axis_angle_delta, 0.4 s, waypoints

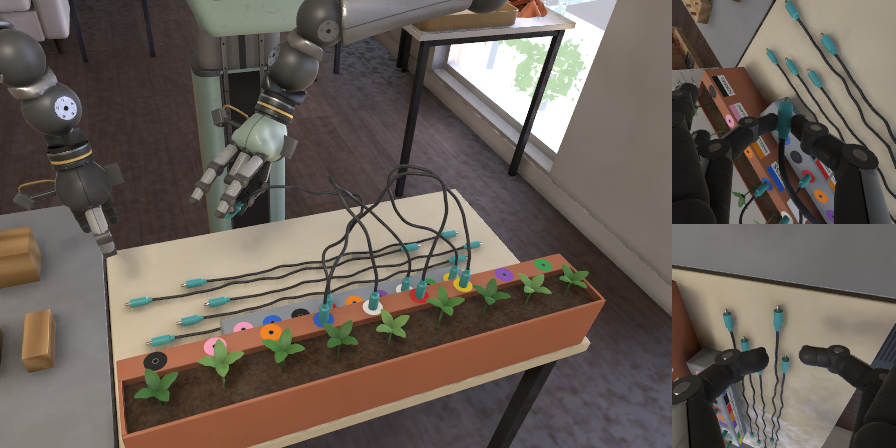R 452 -352 101, 31 13 -94, -94 -11 -32, 24, tips 0 -22 129, 23 103 129, 0 20 131, -23 102 129. L 500 -150 183, 34 -50 -79, -53 60 -60, 7, tips 0 13 144, 23 -79 145, 0 -11 145, -23 -77 145. Base. Camera 1162 -278 711, -70 32 -64, 36 93 7

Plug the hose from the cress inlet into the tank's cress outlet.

right position: -0.4 -0.9 -1.6; rotation: -0.33 0.87 -0.36 18.9; gripper: 2.4; thumb: 0.0 0.0 0.0; index: 0.0 0.0 0.0; middle: 0.0 0.0 -0.1; ring: 0.0 -0.1 0.0
left position: 0.2 0.5 -2.0; rotation: 0.77 -0.33 -0.55 23.5; gripper: 0.0; thumb: 0.0 -2.6 -1.5; index: 0.0 -0.1 -0.1; middle: 0.0 4.0 -2.8; ring: 0.0 0.0 0.0
base: 0.0 0.0 0.0
